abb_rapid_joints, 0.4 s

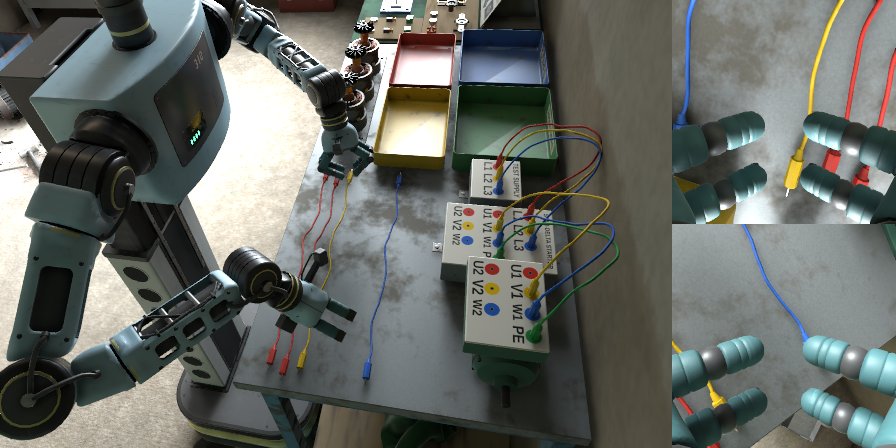R joints -10 66 -24 139 35 -61 83, 372 -202 106, 44 23 -87, 83 -47 30, 20, tips 19 -18 109, 19 18 109, -19 18 109, -19 -18 109. L joints -21 57 -15 137 40 -72 57, 315 214 58, 22 -21 -95, -96 -23 -17, 20, tips 19 18 109, 19 -18 109, -19 -18 109, -19 18 109. Torso joints 782. Base. Camera 539 -645 894, -20 63 -75, 97 20 -9
T_ROB_R: MoveAbsJ [-9.8,66.3,-23.9,139.5,34.5,-61.3,83.2], vmax, fine, tool0;
T_ROB_R: g_MoveTo 19.8;
T_ROB_R: Set_thumb [18.6,-18.1,109.2];
T_ROB_R: Set_index [18.6,17.9,108.7];
T_ROB_R: Set_middle [-18.6,18.2,109.0];
T_ROB_R: Set_ring [-18.6,-18.2,109.1];
T_ROB_L: MoveAbsJ [-21.4,56.6,-15.3,136.5,40.5,-71.9,57.3], vmax, fine, tool0;
T_ROB_L: g_MoveTo 19.7;
T_ROB_L: Set_thumb [18.6,17.8,109.3];
T_ROB_L: Set_index [18.6,-18.1,108.9];
T_ROB_L: Set_middle [-18.6,-18.2,108.9];
T_ROB_L: Set_ring [-18.6,18.0,109.1];
Set_torso [781.8];
Set_base [0.0,0.0,0.0];

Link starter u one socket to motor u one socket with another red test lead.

T_ROB_R: MoveAbsJ [-5.1,67.5,-31.3,138.1,43.1,-70.5,67.6], vmax, fine, tool0;
T_ROB_R: g_MoveTo 20.0;
T_ROB_R: Set_thumb [18.6,-18.0,109.1];
T_ROB_R: Set_index [18.6,18.0,108.6];
T_ROB_R: Set_middle [-18.6,18.0,108.8];
T_ROB_R: Set_ring [-18.6,-18.3,109.2];
T_ROB_L: MoveAbsJ [-21.5,59.4,-19.8,137.4,38.9,-77.8,54.5], vmax, fine, tool0;
T_ROB_L: g_MoveTo 19.8;
T_ROB_L: Set_thumb [18.6,17.8,109.4];
T_ROB_L: Set_index [18.6,-18.0,109.0];
T_ROB_L: Set_middle [-18.6,-18.3,108.8];
T_ROB_L: Set_ring [-18.6,18.8,108.6];
Set_base [-0.1,0.0,0.0];
